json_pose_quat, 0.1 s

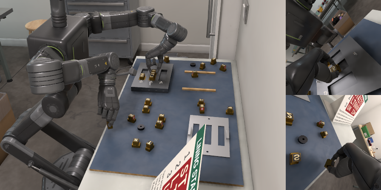R 313 -324 943, -23 -12 -97, 46 -89 0, 7, tips 15 30 125, 16 60 126, 6 45 63, -10 41 57, -22 41 51. L 415 103 930, -3 -16 -99, 100 0 -3, 7, tips 16 -31 124, 16 -61 125, 7 -45 63, -10 -43 56, -22 -42 51. Base. Camera 639 -1217 1670, -18 82 -55, 98 18 -5
{"right": {"position": [0.313, -0.324, 0.943], "rotation": [0.033, 0.963, 0.236, -0.125], "gripper": 0.007, "thumb": [0.015, 0.030, 0.125], "index": [0.016, 0.060, 0.126], "middle": [0.006, 0.045, 0.063], "ring": [-0.010, 0.041, 0.057], "little": [-0.022, 0.041, 0.051]}, "left": {"position": [0.415, 0.103, 0.930], "rotation": [0.049, 0.705, 0.704, -0.066], "gripper": 0.007, "thumb": [0.016, -0.031, 0.124], "index": [0.016, -0.061, 0.125], "middle": [0.007, -0.045, 0.063], "ring": [-0.010, -0.043, 0.056], "little": [-0.022, -0.042, 0.051]}, "base": [0.000, 0.000, 0.000]}

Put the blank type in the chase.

{"right": {"position": [0.315, -0.311, 0.967], "rotation": [0.030, 0.959, 0.253, -0.127], "gripper": 0.000, "thumb": [0.016, 0.042, 0.121], "index": [0.018, 0.048, 0.122], "ring": [-0.010, 0.042, 0.056], "little": [-0.021, 0.041, 0.051]}, "left": {"position": [0.415, 0.103, 0.931], "gripper": 0.000, "thumb": [0.016, -0.032, 0.124], "index": [0.016, -0.060, 0.125], "ring": [-0.010, -0.042, 0.056], "little": [-0.021, -0.041, 0.051]}}
